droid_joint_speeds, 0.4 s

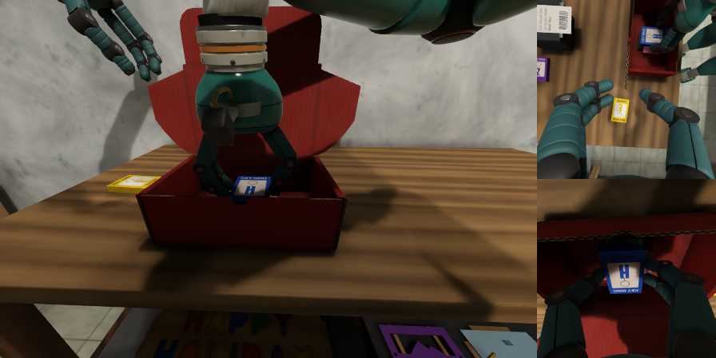R joints 96 52 -70 127 73 -97 31, 411 -105 59, 20 -10 -97, 44 90 0, 51, tips 0 -38 145, 12 31 146, -12 30 147. L joints 110 39 -55 62 -73 97 -153, 569 14 219, -18 -39 -90, -91 42 0, 35, tips 0 27 145, 12 -26 146, -12 -26 146. Torso joints 415. Base. Head -24 25. Camera 185 -37 178, 83 -37 -42, -41 -91 0

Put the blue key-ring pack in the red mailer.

[-0.02, -0.03, -0.02, -0.04, -0.03, 0.01, 0.02, 0.71, 0.000, 0.000, 0.000, 0.000, 0.000, 0.000, 0.000, 0.000, 0.000, 0.00, 0.00, 0.00, 0.00, 0.00, 0.00, 0.00, 0.72, 0.000, 0.000, 0.000, 0.000, 0.000, 0.000, 0.000, 0.000, 0.000, 0.000, 0.000, 0.000, 0.000, 0.00, 0.00]
